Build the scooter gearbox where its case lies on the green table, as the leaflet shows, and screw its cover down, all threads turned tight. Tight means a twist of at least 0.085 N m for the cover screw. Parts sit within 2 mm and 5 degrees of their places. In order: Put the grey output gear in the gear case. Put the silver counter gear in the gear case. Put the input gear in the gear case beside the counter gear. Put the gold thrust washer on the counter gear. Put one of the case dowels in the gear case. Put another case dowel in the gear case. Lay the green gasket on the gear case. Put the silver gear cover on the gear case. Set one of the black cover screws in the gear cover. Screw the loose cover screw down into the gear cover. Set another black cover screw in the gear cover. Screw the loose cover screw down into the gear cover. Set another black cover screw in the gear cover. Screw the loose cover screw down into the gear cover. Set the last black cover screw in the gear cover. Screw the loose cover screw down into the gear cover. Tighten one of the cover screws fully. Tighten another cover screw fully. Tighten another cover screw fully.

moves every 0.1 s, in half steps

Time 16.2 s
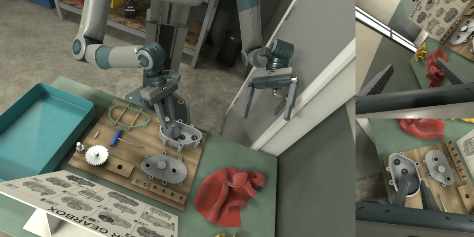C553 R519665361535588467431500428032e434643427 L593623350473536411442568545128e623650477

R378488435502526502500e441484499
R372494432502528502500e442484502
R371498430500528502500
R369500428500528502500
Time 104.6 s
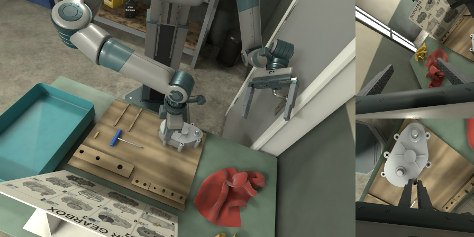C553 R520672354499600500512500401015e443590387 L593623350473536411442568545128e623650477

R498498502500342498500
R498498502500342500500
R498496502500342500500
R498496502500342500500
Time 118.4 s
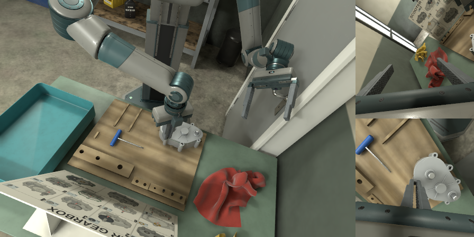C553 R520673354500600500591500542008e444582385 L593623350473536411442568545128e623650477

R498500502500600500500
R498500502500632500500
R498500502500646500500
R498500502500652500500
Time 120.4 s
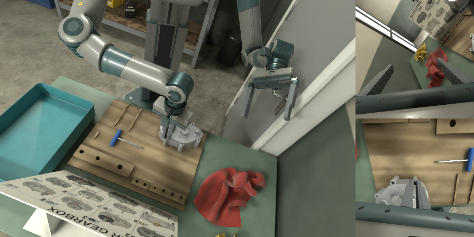C553 R520673354500600500417500556008e444603392 L593623350473536411442568545128e623650477

R498500502500658500500
R498500502500658500500
R498500502500650500500
R496500503500612500500
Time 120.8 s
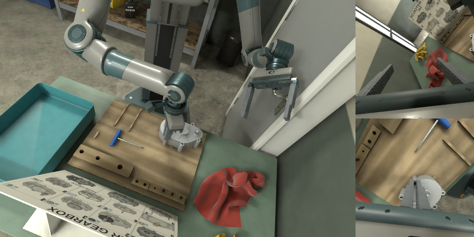C553 R520673354500600500478500598008e445609395 L593623350473536411442568545128e623650477

hold
hold
hold
hold
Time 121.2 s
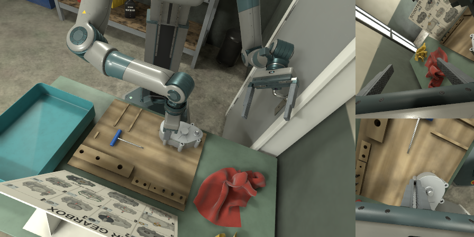C553 R520673354500600500506500600008e446611396 L593623351473536411442568545128e623650477

hold
R498498502500454500510
R498498502500408500507
R498498502500368500500
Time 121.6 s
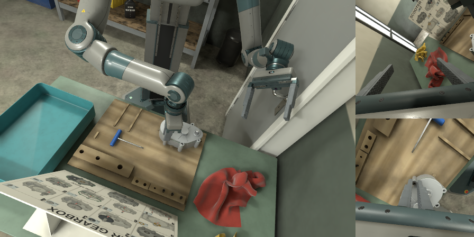C553 R520673354500600500479500598015e446610395 L593623350473536411442568545128e623650477

R498496502500352500500
R498498502500348500500
R498496500500348500500
R498498502502348500500
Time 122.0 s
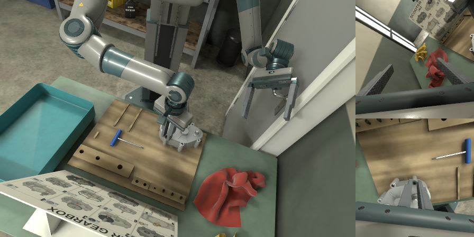C553 R520673354499600500414500551015e444604392 L593623350473536411442568545128e623650477

R498496500502348500500
R498498502502348500500
R498498502500348498500
R498498502500348498500
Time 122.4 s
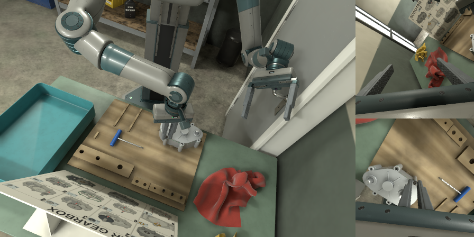C553 R520673354499600500405499470015e444598390 L593623350473536411442568545128e623650477

R498498502500348498500
R498496502500346500500
R498496500500346500500
R498498502500348500500
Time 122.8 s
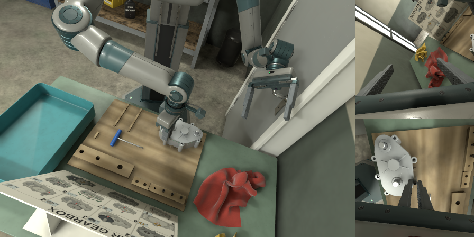C553 R520673354500600500459499409015e443593388 L593623350473536411442568545128e623650477

R498498502500348500500
R496498503502348500500
R498496500502348500500
R498498500502348500500
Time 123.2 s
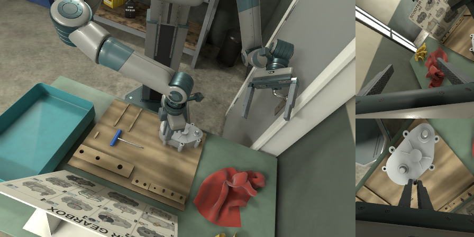C553 R520673354500600500540500408015e443589386 L593623351473536411442568545128e623650477

R498498502500354500500
R498498502500394500500
R499498504500438500500
R498498502
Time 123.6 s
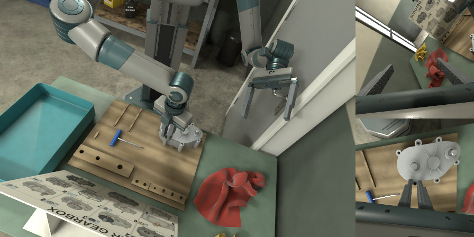C553 R520673354500600500582500442015e443586386 L593623350473536411442568545128e623650477

hold
hold
hold
R498498502500546500485
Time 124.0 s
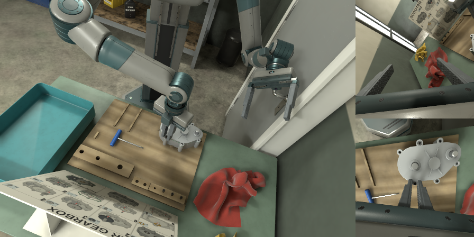C553 R520673354500600500583500445015e444586385 L593623350473536411442568545128e623650477

R498498502500590500500
R498498502500628500500
R496498503500642500500
R496498503500646500500
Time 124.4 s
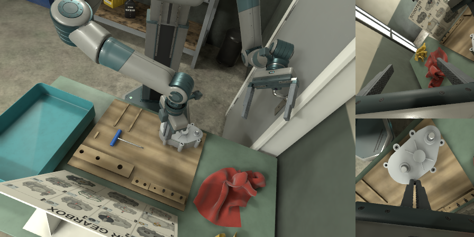C553 R520673354500600500532500405008e443588386 L593623350473536411442568545128e623650477

R496498503498648500500
R496498503498648500500
R496498503498646500500
R496498503500646500500e502538514
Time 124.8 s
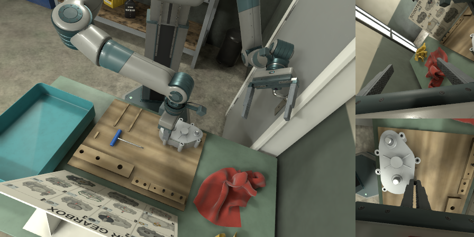C553 R520673354500600500463500407008e443592387 L593623350473536411442568545128e623650477

R496498503500646500500
R496498503500648500500
R498498502500648500500
R498498502500648500500
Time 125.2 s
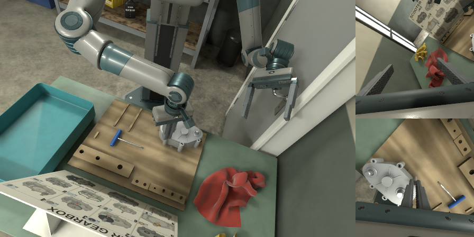C553 R520673354500600500404500472008e443598390 L593623350473536411442568545128e623650477

R498498502500648500500
R498498502500646500500
R498498502500646500500
R498498502500646500500
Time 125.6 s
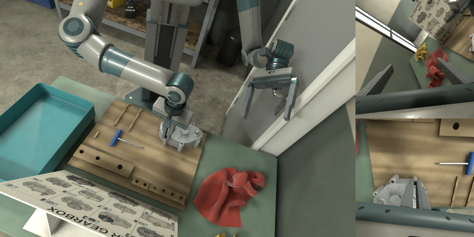C553 R520673354500600500409500541008e444603392 L593623350473536411442568545128e623650477

R498498502500640500500
R498498502500602500500
R498498502500560500500
hold
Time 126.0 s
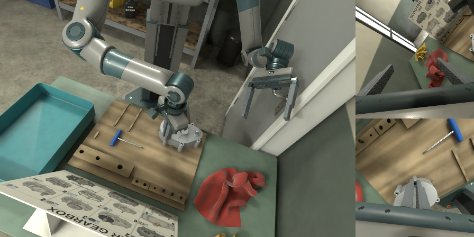C553 R520673354500600500451500587008e445607394 L593623350473536411442568545128e623650477

hold
hold
hold
R498498502500500500513
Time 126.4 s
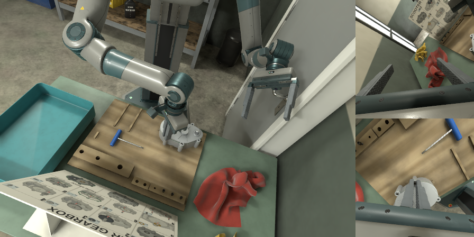C553 R520673354500600500453500588010e445607394 L593623350473536411442568545128e623650477

hold
hold
hold
R498488502500498500500
R498472500
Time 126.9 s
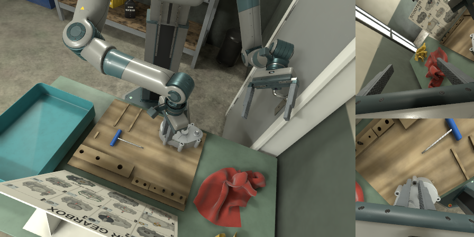C553 R520673354500600500453500588021e445607394 L593623350473536411442568545128e623650477

R498462486494486501500
R496462464486466502500
R496472436474438505500
R498482409465412506500
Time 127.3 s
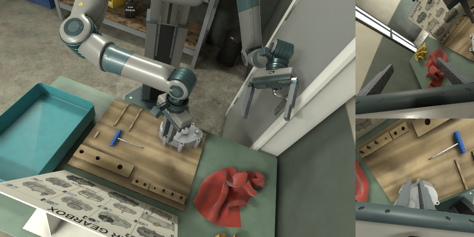C553 R520667348499600492436506576021e445603392 L593623351473536411442568545128e623650477

R499490392459396507500
R501492382455388508500
R503492382453384509500
R505492379453382509500
